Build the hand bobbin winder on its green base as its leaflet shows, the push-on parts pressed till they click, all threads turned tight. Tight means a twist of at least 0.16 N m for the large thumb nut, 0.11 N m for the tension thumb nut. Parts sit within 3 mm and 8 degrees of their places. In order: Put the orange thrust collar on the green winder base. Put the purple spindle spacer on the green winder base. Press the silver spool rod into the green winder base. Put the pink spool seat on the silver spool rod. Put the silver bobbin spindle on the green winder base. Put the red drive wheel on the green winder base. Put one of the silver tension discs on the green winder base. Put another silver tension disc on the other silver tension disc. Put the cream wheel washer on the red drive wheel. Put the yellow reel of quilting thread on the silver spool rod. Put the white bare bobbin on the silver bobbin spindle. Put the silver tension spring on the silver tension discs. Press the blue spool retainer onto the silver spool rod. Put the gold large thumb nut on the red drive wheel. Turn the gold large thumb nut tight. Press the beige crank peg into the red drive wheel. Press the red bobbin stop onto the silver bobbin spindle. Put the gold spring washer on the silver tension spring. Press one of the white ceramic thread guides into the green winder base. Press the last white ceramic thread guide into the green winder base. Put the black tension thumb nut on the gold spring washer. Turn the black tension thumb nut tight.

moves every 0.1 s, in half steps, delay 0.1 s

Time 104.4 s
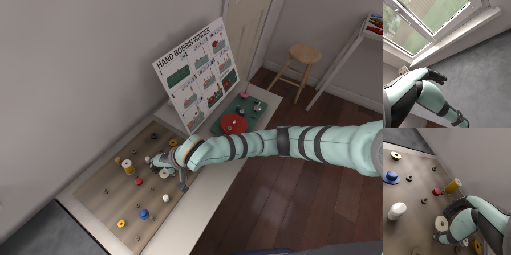C553 R482647312500600500408500539040t513513605i520566605m505566605e574617324 L472573170500600500600500507081t513510603i518411604m503410605e531590186

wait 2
Rt500505500i500495500m500495500
hold
Rt500505500i500495500m500495500
Rt500504500i500495500m500495500
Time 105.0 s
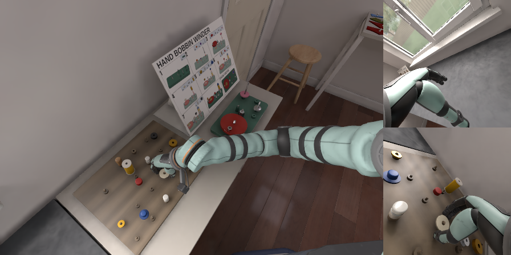C553 R483647312500600500408500539034t513516605i520563605m505562605e575617324 L472573170500600500600500507081t513510603i518411604m503410605e531590186

Rt500504500i500496500
Rt500503499i500499499m500499499
Rt500505499i500499499m500499499
hold
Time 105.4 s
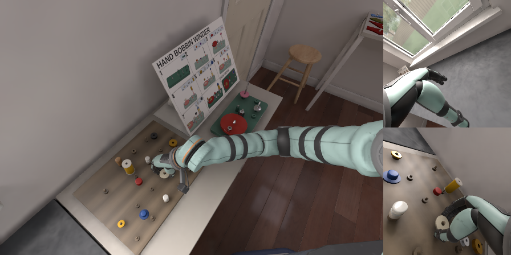C553 R483647312500600500408500539030t513518605i520560605m505560605e575617324 L472573170500600500600500507081t513510603i518411604m503410605e531590186

Rt500506499i500497500m500497500
hold
hold
hold
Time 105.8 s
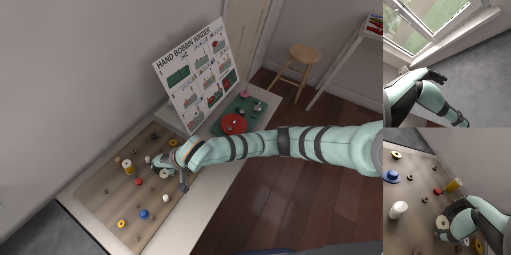C553 R483647312500600500408500539029t513519604i520560605m505560606e575617324 L472573170500600500600500507081t513510603i518411604m503410605e531590186

R502488499
R502474499
R504456500
R513444506
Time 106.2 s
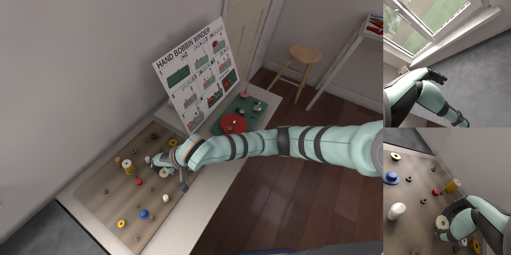C553 R483645312500600500408500539029t513519604i520560605m505560606e574617324 L472573170500600500600500507081t513510603i518411604m503410605e531590186

R536448523
R563462540500498500500
R578478550
R582490554
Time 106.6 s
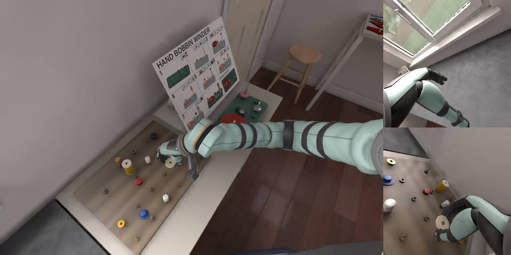C553 R490635317500600500408499538029t513519604i520560605m505560606e580614329 L472574170501600500600499507081t513510603i518411604m503410605e531590186

R582496557500502500500
R582496557499506498500
R582496557501508497500
R580496558502512499500
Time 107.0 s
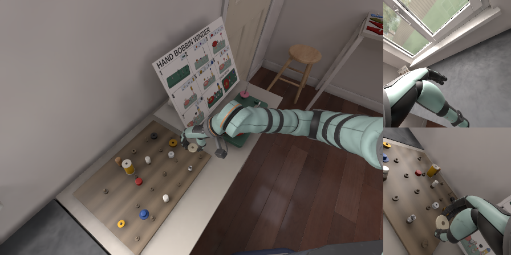C553 R508634330499600499408500540029t513519604i520560605m505560606e600608334 L472573170500600500600500507081t513510603i518411604m503410605e531590186

R580496558500516500500
R581496559500518500500
R581496559502522499500
R580496558502524499500e558488473
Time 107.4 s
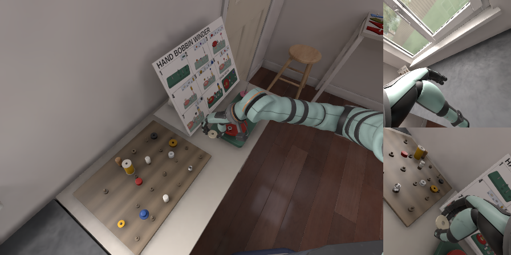C553 R525634344499600499413500549029t513519604i520560605m505560606e619603333 L472573170500600500600500507081t513510603i518411604m503410605e531590186

R576498555502526499500
R570500552502526499500t501505499m500496498
R553504539502520499500
R535508524500512500500
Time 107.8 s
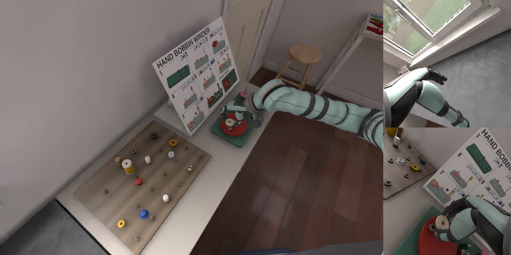C553 R541634358499600500424500565029t513519604i520560605m505560605e631600327 L472573170500600500600500507081t513510603i518411604m503410605e531590186

R518504511500506500500
hold
hold
hold
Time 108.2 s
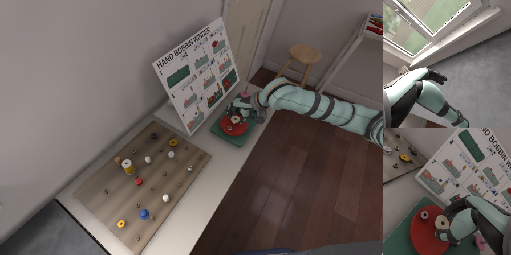C553 R546635361500600500428500570029t513518604i520559605m505559605e634600325 L472573170500600500600500507081t513510603i518411604m503410605e531590186

R502500499
R503502501498500501500
R503502501497500502500
R503504498
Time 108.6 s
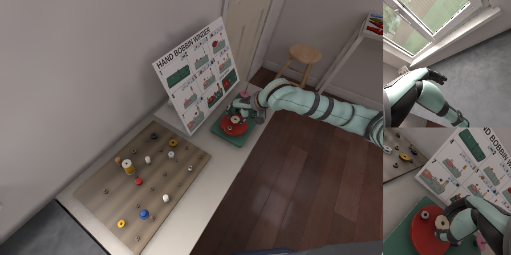C553 R546636361499600499428500570029t514518604i520559605m505559605e634600325 L472573170500600500600500507081t513510603i518411604m503410605e531590186

R503506498
R502504499
R501500497
Rm500498499
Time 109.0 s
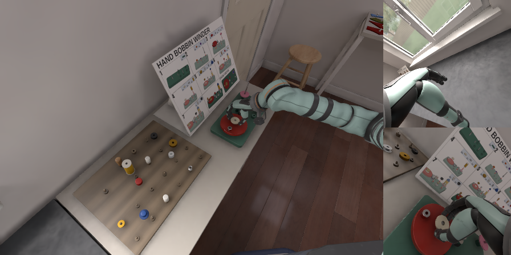C553 R546638361499600498428501569029t514518604i520559605m505559605e634601324 L472573170500600500600500507081t513510603i518411604m503410605e531590186

R502498499
hold
hold
R502500499
